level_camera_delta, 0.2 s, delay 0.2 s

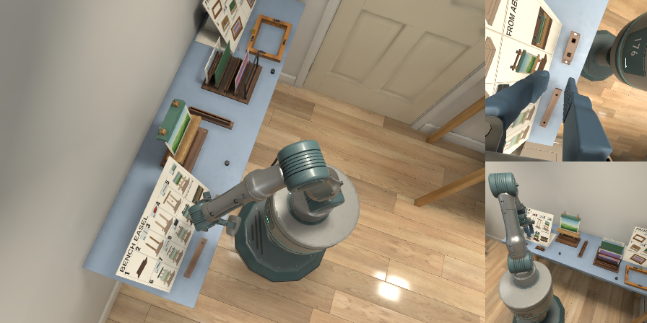R 0 1384 267, 7 99 15, 96 -3 -29, 30. Base. Camera 1525, 8 94 33, 100 -9 0

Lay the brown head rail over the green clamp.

R483532436488510500500 B500500500
